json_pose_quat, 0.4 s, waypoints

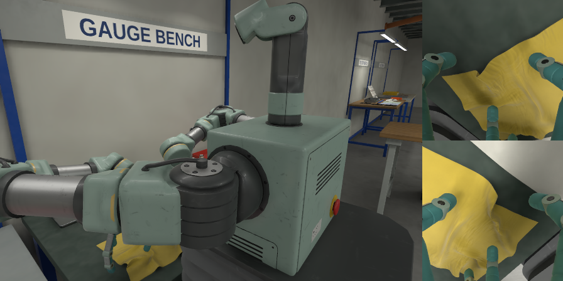R 376 -33 904, 0 0 -100, -100 3 0, 100, tips 0 -58 146, 51 29 146, -50 29 147. L 388 157 899, 0 0 -100, 100 -3 0, 101, tips 0 58 146, 51 -29 146, -51 -29 146. Base. Camera -167 452 1372, 62 -74 -26, -77 -64 0
{"right": {"position": [0.376, -0.033, 0.904], "rotation": [0.000, -0.695, 0.719, -0.001], "gripper": 0.100, "thumb": [0.000, -0.058, 0.146], "index": [0.051, 0.029, 0.146], "middle": [-0.050, 0.029, 0.147]}, "left": {"position": [0.388, 0.157, 0.899], "rotation": [0.001, 0.718, 0.696, 0.000], "gripper": 0.101, "thumb": [0.000, 0.058, 0.146], "index": [0.051, -0.029, 0.146], "middle": [-0.051, -0.029, 0.146]}, "base": [0.000, 0.000, 0.000]}

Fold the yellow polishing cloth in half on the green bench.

{"right": {"position": [0.378, -0.036, 0.918], "rotation": [-0.001, -0.645, 0.764, -0.001], "gripper": 0.101, "thumb": [0.000, -0.058, 0.147], "middle": [-0.051, 0.029, 0.147]}, "left": {"position": [0.388, 0.161, 0.915], "rotation": [0.001, 0.679, 0.734, -0.001], "thumb": [0.000, 0.059, 0.146], "index": [0.051, -0.030, 0.146]}}
